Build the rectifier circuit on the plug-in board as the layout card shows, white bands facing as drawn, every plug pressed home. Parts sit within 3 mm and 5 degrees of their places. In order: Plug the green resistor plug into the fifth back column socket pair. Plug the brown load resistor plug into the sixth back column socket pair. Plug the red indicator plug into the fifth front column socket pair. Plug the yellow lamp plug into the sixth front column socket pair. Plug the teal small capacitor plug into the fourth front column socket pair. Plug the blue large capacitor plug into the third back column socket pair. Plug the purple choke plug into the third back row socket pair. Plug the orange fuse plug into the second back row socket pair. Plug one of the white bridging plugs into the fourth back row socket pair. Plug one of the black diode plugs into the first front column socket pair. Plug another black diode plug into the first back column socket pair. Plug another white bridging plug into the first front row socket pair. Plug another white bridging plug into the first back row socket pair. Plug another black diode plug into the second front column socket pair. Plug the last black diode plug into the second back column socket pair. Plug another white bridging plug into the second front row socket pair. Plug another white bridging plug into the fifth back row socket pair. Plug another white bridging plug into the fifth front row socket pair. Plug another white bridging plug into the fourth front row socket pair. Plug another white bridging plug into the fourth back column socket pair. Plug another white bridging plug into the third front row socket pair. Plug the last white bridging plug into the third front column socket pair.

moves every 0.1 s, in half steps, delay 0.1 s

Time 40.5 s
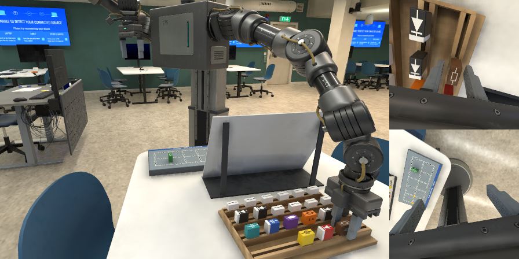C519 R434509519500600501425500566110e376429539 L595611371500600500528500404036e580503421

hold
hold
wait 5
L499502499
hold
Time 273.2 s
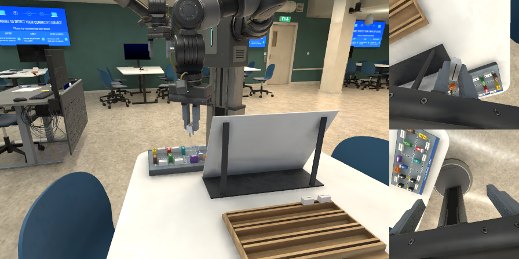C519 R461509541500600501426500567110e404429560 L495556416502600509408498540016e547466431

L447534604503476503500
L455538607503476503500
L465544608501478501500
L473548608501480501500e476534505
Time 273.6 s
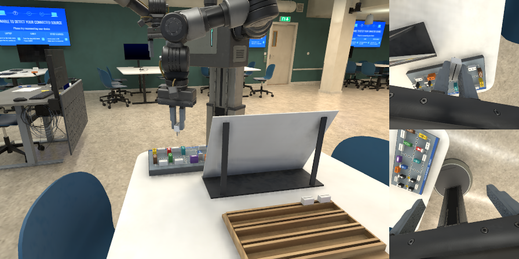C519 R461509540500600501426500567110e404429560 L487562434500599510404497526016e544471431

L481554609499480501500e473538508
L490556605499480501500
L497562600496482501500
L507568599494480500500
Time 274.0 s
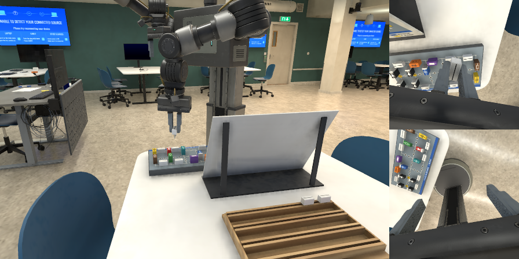C519 R461509541500600501426500567110e403429560 L483573455497600509401496513016e539479432

L516572593493480499500
L523576586493478496500
L528578575493476496500
L529570556493474496500
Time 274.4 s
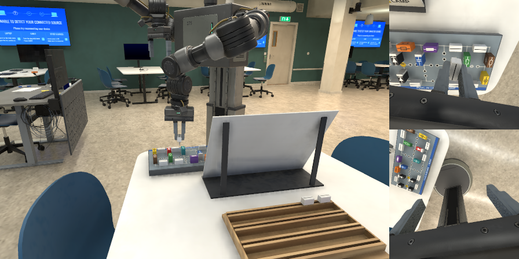C519 R461509541500600501426500567110e404429560 L487588473498600504400498499016e532492436

L525554535494474497500
L517536517496478499500
L509518506
L504506501499496499500
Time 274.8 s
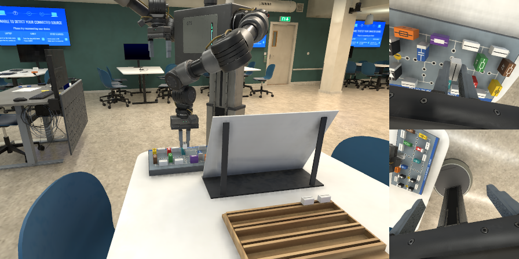C519 R461509540500600501426500567110e404429560 L491598480500600500402500482016e529503440

hold
hold
L500500500
L500510500
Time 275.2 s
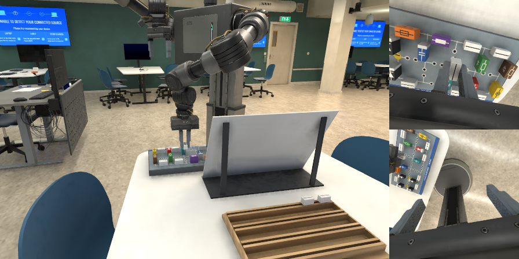C519 R461509541500600501426500567110e404429560 L491598480500600500402500482016e529503441

L501526501500498500500
L503542500
L503552500e503530508
L501550499
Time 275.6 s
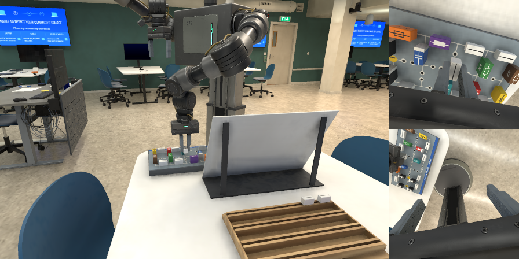C519 R461509541500600501426500567110e404429560 L492604480500600500402500481016e529506442

L500542500
L500532500
L500524500
L500518500
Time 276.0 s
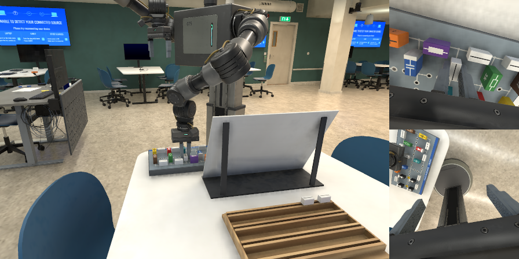C519 R461509541500600500426500567110e404429560 L492612480500600500402500481016e530511444

L500518500
L500520500
hold
L500514500
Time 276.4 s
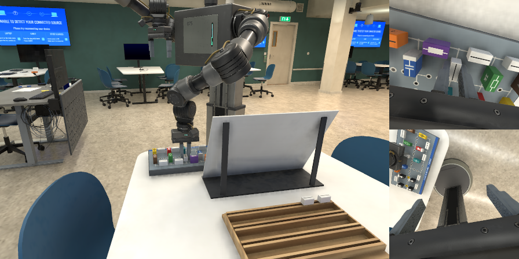C519 R462509541500600500426500567110e404429560 L492612480500600499402500481016e530511444

L500504500
L500498500
hold
hold
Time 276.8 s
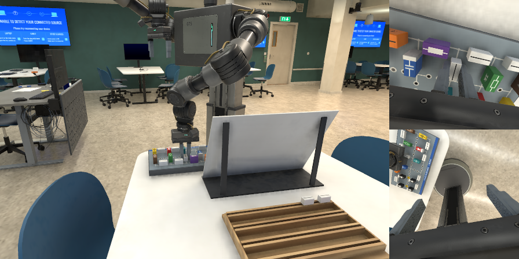C519 R461509540500600501426500567110e404429560 L492612480500600499402500481016e530512444

hold
hold
L500498500500500500520
hold
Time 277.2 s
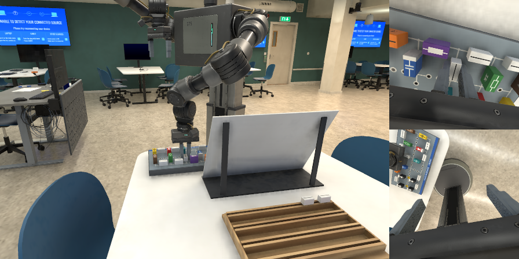C519 R461509541500600501426500567110e404429561 L492612480500600499402500481016e530512444

hold
hold
L500494500
L499472496500504500500
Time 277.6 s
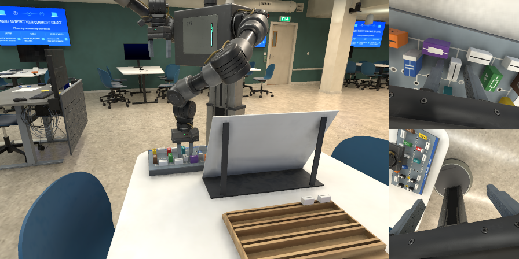C519 R461509541500600501426500567110e404429561 L492612480500600499402500481036e530511444

L497446486500508500500
L492422462501516499500
L488412441501520499500e514422469
L487408424501524499500e516410469
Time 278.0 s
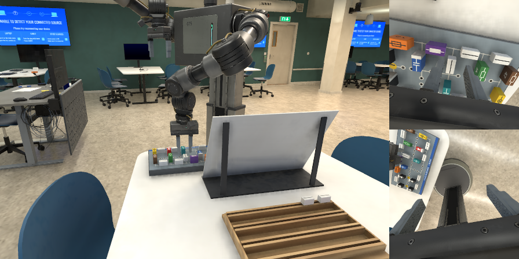C519 R461509541500600501426500567110e404429560 L491600475500600500401500488036e530505441

L490412421501524499500e521416473
L492412414501524499500
L494414411500524497500
L497418408500524497500
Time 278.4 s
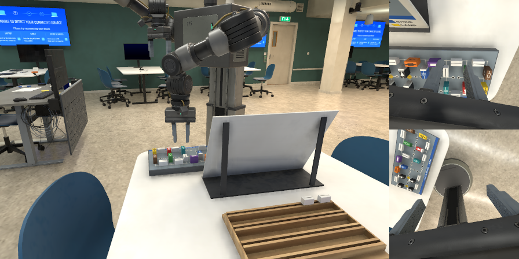C519 R461509541500600501426500567110e404429560 L488582459501600501400501505036e535488435

L500422408501524499500
L506428405500524500500e531428488
L511432402500526500500e524424495
L518438398500526500500e525436497
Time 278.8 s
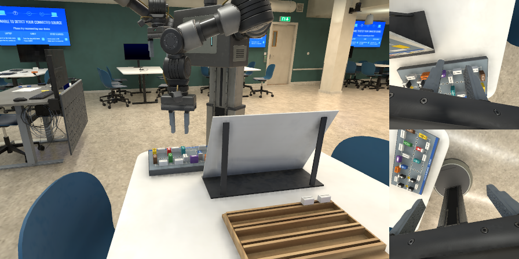C519 R461509541500600501426500567110e404429560 L489567440502600500402502522036e541474432

L525444394500528500500e531454497
L536452393500530500500e531464497
L546464395500530500500
L559480399499530501500
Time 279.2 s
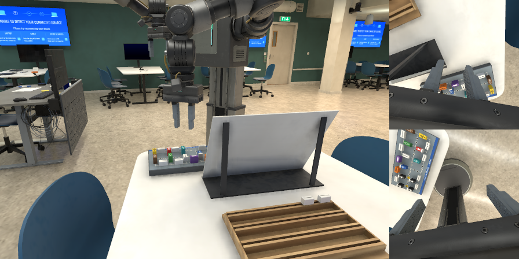C519 R461509541500600500426500567110e404429560 L494557419502600501409501540036e547464431

L569492406500532503500
L584508417500532503500
L594518426501530501500
L600532443500528500500
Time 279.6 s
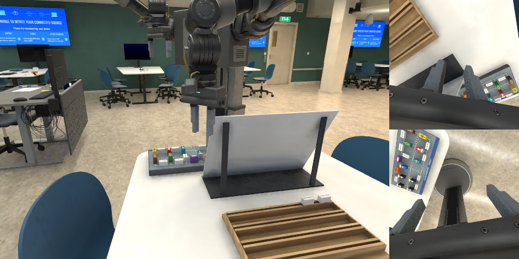C519 R461509541500600501426500567110e404429560 L509556401500600501419500559036e556462430

L603540455499526501500
L607548467499526501500e585538496
L607548478500526503500e586544500
L610552490501524501500
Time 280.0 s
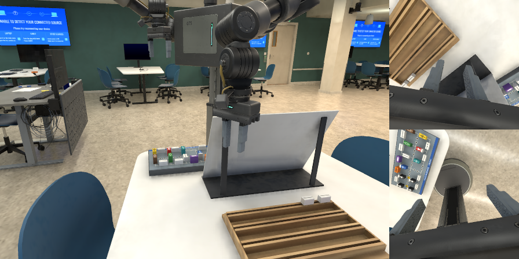C519 R461509541500600501426500567110e403429560 L532565392500600501433499574036e574469429

L607552495500524500500
L609554505500524500500e582534513
L608552510499524501500
L609554517499522501500
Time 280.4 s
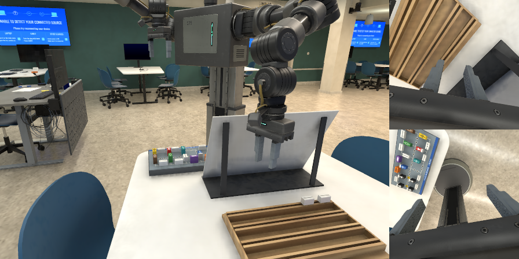C519 R461509540500600501426500567110e403429560 L551575392499600502445498583036e585474430

L605554521499524501500
L605558527499526499500e573532526
L601558528499528499500
L592560528499528499500
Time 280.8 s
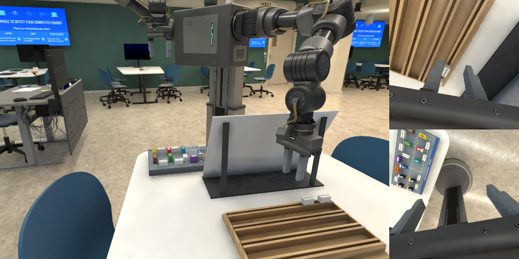C519 R461509540500600501426500567110e403429560 L575587397500600501462499593036e604481436

L578564528497528500500
L553562520497526500500
L528554511499520501500e504532504
L510534504500512500500
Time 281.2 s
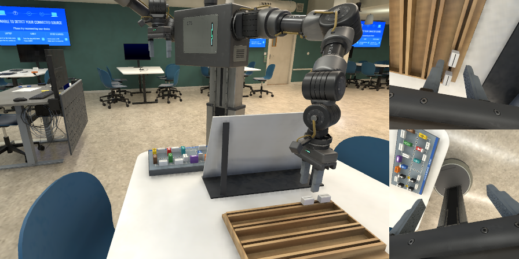C519 R461509541500600501426500567110e404429560 L587600401500600500479500598036e609486439

hold
L497500500
hold
hold
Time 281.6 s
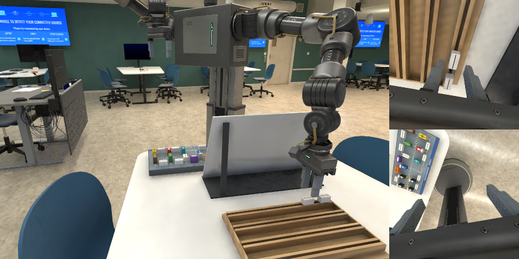C519 R461509540500600501426500567110e404429560 L587602401500600500481500598036e609487439

hold
L501518499
L500538497
L499546499
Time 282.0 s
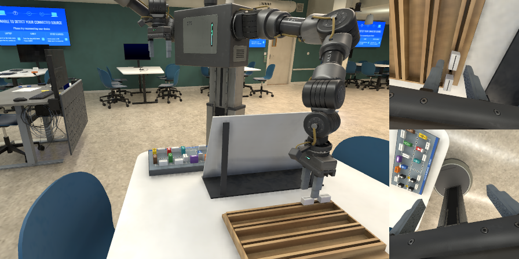C519 R461509541500600501426500567110e404429560 L587605401500600500481500598036e607489438

L497540500
L500522500
hold
L501500501
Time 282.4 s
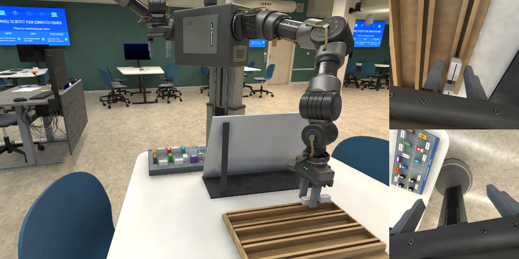C519 R461509540500600501426500567110e404429560 L587610401500600500481500598036e604493438

L501500501500500500464
L500500500
hold
hold
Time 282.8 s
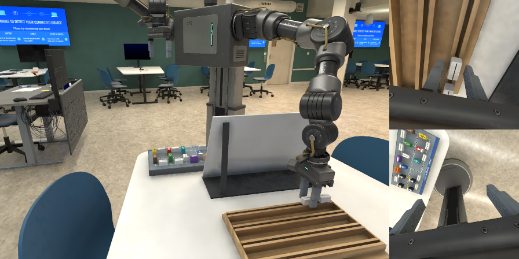C519 R461509541500600501426500567110e404429560 L587610401500600500481500598029e604493438

hold
hold
hold
hold
L500472500
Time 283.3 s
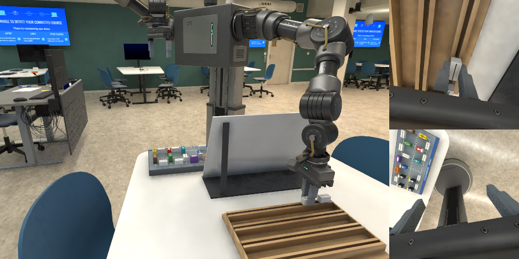C519 R461509541500600501426500567110e404429560 L587610401500600500481500598016e604493438

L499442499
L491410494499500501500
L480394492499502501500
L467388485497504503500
